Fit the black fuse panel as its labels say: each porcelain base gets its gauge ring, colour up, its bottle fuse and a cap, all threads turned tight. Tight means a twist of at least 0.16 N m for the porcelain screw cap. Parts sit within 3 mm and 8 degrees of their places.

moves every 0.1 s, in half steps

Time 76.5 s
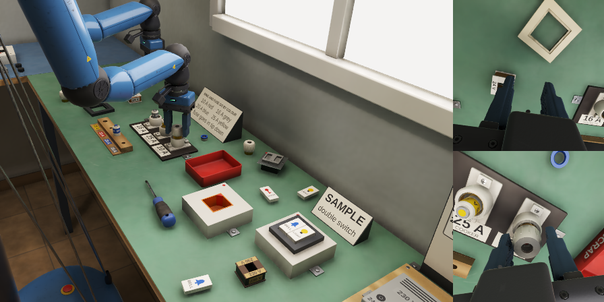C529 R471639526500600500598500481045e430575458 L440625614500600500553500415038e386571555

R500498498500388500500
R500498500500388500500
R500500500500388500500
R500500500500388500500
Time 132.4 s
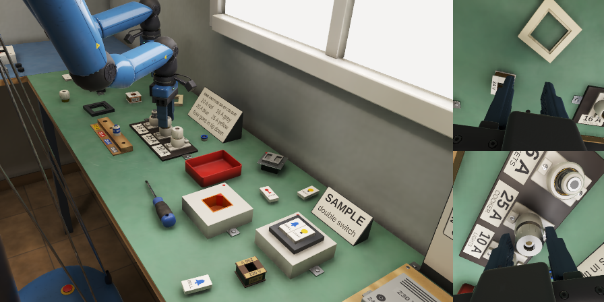C529 R460640544499600500524500597038e431571470 L440625614500600500553500415038e386571555

R500498500500500500462
hold
hold
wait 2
R498498498500532500500
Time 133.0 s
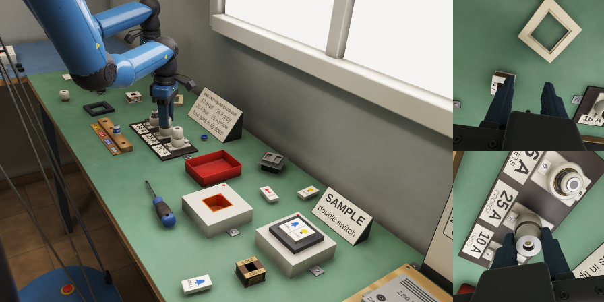C529 R461640544499600500524500597034e431571470 L440625614500600500553500415038e386571555

R498498498500566500500
R498500500500586500500
R500500500500596500500
R500500500500602500500
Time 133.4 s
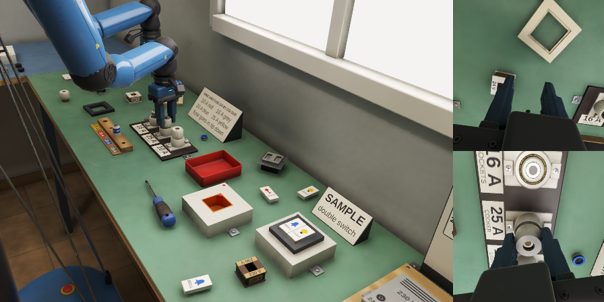C529 R460640544499600500575500566034e431571470 L440625614500600500553500415038e386571555

R500500500500604500500
R500500500500604500500
R502500500500604500500
R502498502500602500500
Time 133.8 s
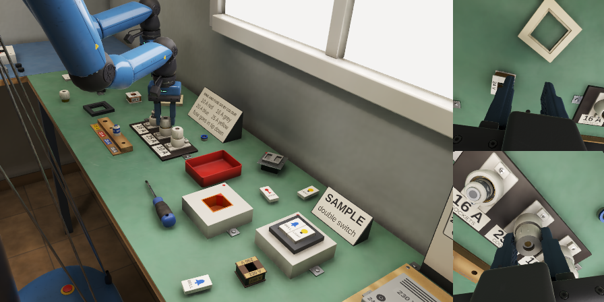C529 R460640544500600500600500491034e431571470 L440625614500600500553500415038e385571555

R502498502500602500500
R504498502500604500500
R504498500500604500500
R504498500500604500500
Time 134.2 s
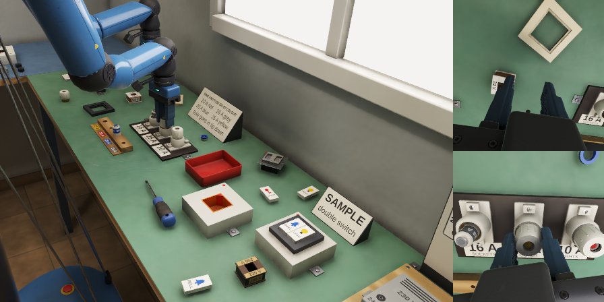C529 R460640544500600500564500423034e431571470 L440625614500600500553500415038e385571555

R504498500500604500500
R506498500500604500500
R506498498500604500500
R506498498500604500500
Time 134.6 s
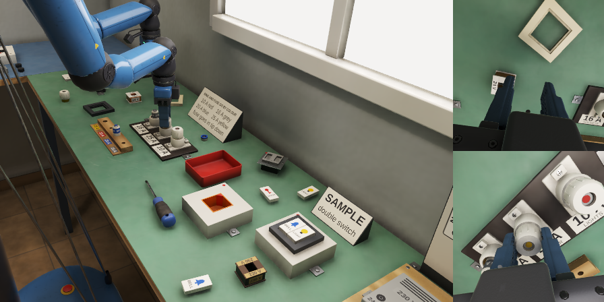C529 R460640544500600500489500401034e431571470 L440625614500600500553500415038e385571555

R506498498500604500500
R506498496500604500500
R504498496500600500500
R504498496498578500500
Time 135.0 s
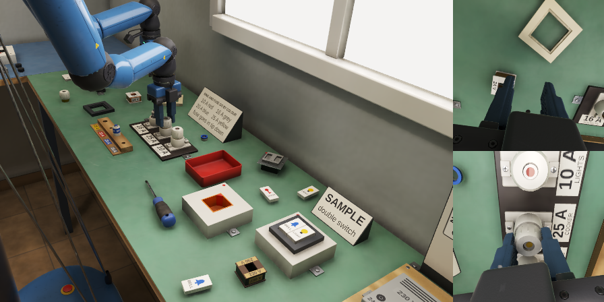C529 R460640544500600500422500437034e431571470 L440625614500600500553500415038e385571555

R504498496498554500500
R504498494500544500500
R504498494500542500500
R504498494498542500500
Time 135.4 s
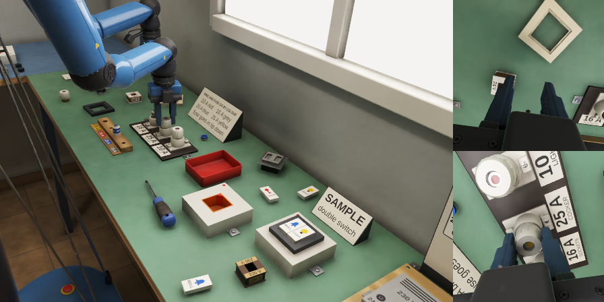C529 R460640544500600500405500469035e431571470 L440625614500600500553500415038e386571555

R502498496498540500500
R502498498500526500500
R502498500500510500500
hold
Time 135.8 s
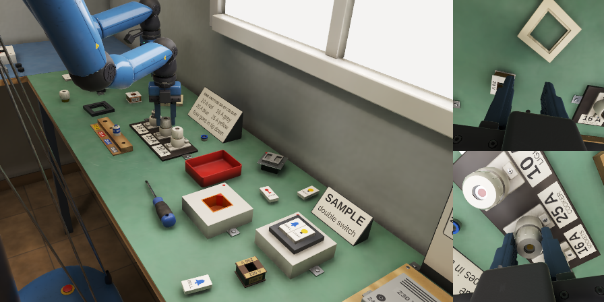C529 R460640544500600500401500487035e431571470 L440625613500600500553500415038e386571555

hold
R502498500500502500519
hold
hold
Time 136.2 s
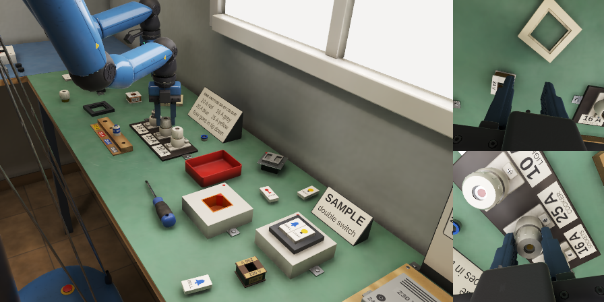C529 R460640544500600499401500487035e431571470 L440625614500600500553500415038e386571555

hold
R500500500
hold
hold
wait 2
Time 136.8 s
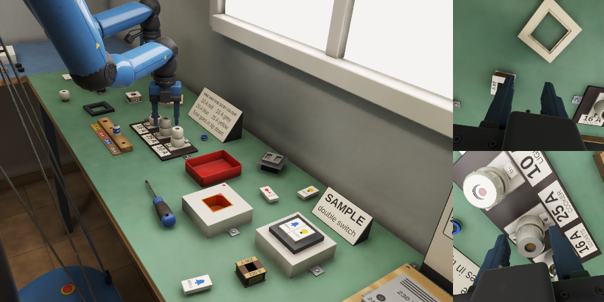C529 R460640544500600500401500488054e431571470 L440625614500600500553500415038e386571555

R500476500 L474500498500500500515
R502452498500492500500 L446504497
R513442491500458500500 L418506493
R527442482500424500500 L400506492
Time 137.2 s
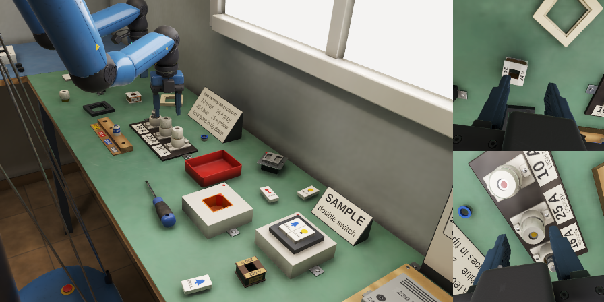C529 R463630543500600500406500466054e431572469 L426626613500600500553500415053e379574551

R544454473500408500500 L394508489
R558474466500404500500 L394508489
R564488464500402500500 L396508492
R566496462500402500500 L396508492
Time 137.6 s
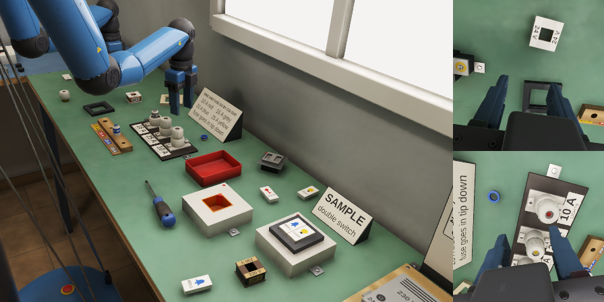C529 R475625535500600500454500411054e434572467 L402628611501600500553500415053e367578541

R566500462500402500500 L394508491
R566500462500402498500 L394508493
R564498462500402498500 L394508493
R562498462498408498500 L394510491
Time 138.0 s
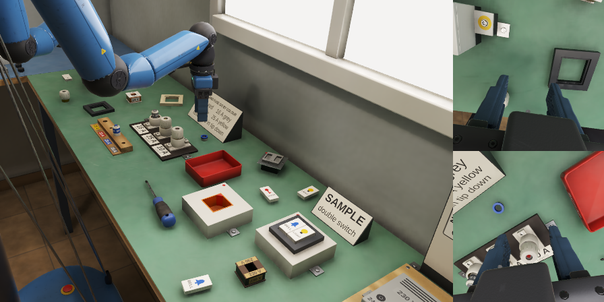C529 R490625526500600501526501403054e439572464 L379630609501600500553500415053e361579532

R554500469498430498500 L396514492
R539500478500456500500 L400520494
R521500487500478500500 L426528495
L456532497
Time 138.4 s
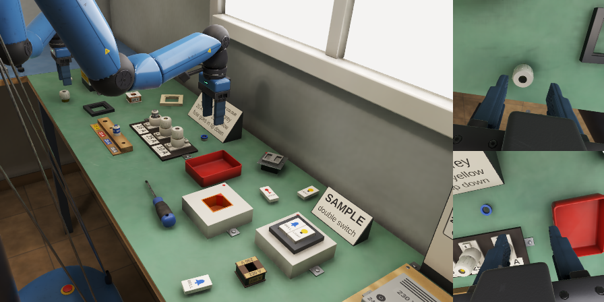C529 R498625522500600500553500415054e443571464 L360635607501600500553500415053e360579528

L478520499
hold
L500500502
hold
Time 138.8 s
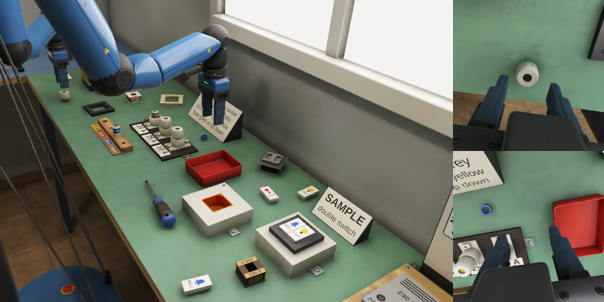C529 R497625522500600500553500415054e443571464 L359636608500600500553500415053e360579528

L500502500
L500518500
L498536502
L498542502
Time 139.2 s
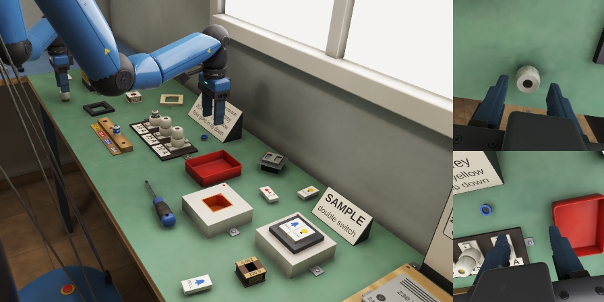C529 R497625522500600500553500415054e443571464 L358642608500600500553500415053e360579528

L500538502
L500528500
L500516498
L500506498
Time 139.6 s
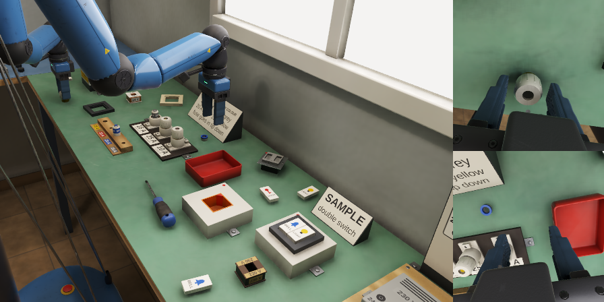C529 R497625522500600500553500415054e443571463 L358647608500600500553500415053e360579529

L500502500
L500500500
L500500500500500500460
L500500500500500500460
L500498500500500500460
hold
